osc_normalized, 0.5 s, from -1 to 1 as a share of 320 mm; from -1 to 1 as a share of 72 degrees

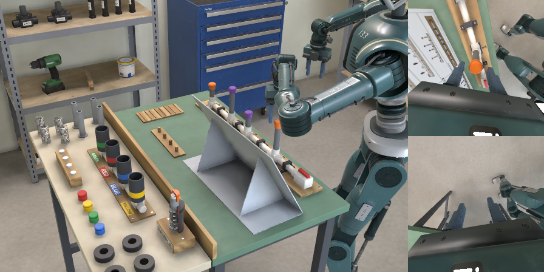R 269 -380 151, -1 0 -100, -96 27 1, 50. L 350 132 184, 1 1 -100, -97 -25 -1, 50. Base. Camera 204 1593 997, 24 -82 -52, -96 -28 1

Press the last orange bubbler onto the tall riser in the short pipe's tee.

[0.000, 0.000, 0.000, 0.000, 0.000, 0.000, 0.09, -0.017, 0.232, 0.277, -0.002, 0.002, 0.000, 0.09, 0.000, 0.000, 0.000]
